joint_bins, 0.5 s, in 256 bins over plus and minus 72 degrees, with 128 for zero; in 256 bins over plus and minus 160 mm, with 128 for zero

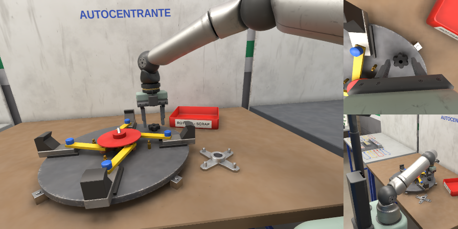R joints -9 66 48 63 -47 69 -133, 610 354 67, 0 0 -100, 15 -99 0, 58. Torso joints 554. Camera -4 332 287, 95 -8 -30, -9 -99 -5

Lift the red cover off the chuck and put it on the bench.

121 118 133 137 130 132 143 135 128
